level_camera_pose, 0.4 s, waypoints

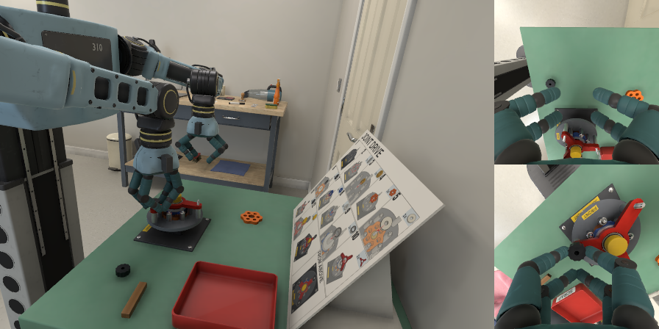R -166 304 542, 0 100 0, 73 0 68, 19, tips 19 -17 130, 19 18 131, -19 5 127, -19 -6 127. L -107 285 776, 0 100 0, 98 0 -19, 38, tips 19 27 112, 19 -27 112, -19 -27 111, -19 27 112. Base. Camera 403, 3 34 94, 100 -9 0
R459576385500600500573500568019t500500500i500500500m500500500r500500500 L473571444500600500598500481038t500500500i500500500m500500500r500500500 B500500500

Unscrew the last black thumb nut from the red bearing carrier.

R458576385500600500586500551005t500503499i500495498m500499499r500501499
